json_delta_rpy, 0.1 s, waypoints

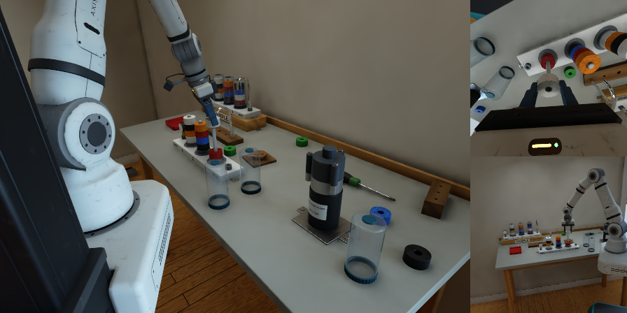R 472 -221 173, 6 -23 -97, 97 26 0, 43. Base. Camera -412 -259 465, 90 -3 -44, -6 -100 -6

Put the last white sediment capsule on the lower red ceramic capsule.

{"arm": {"position": {"x": 0.5, "y": -0.3, "z": -1.5}, "rotation": {"roll": 0.3, "pitch": -0.2, "yaw": 0.3}, "grip": 0.36}, "base": {"forward": 0.7, "left": 0.0, "turn_left": 0.0}}
